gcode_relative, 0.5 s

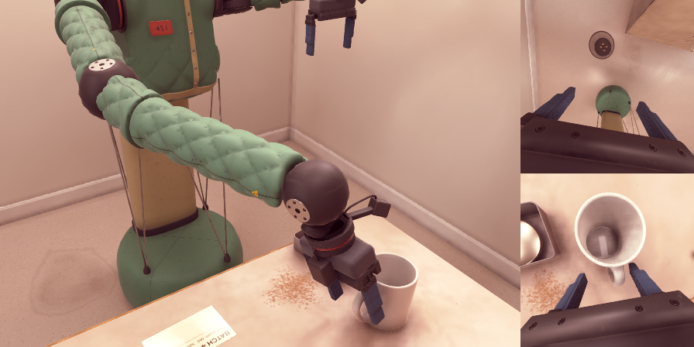R 1145 -152 52, 22 27 -94, 97 5 24, 75. L 599 231 257, 0 0 -100, 0 -100 0, 110. Camera 1500 -553 587, -72 46 -51, 54 84 0

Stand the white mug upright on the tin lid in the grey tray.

T1 G91 G1 X0.5 Y-0.6 Z0.0 A0.0 B0.3 C0.0 S0.0
T2 G91 G1 X0.5 Y-0.6 Z-0.1
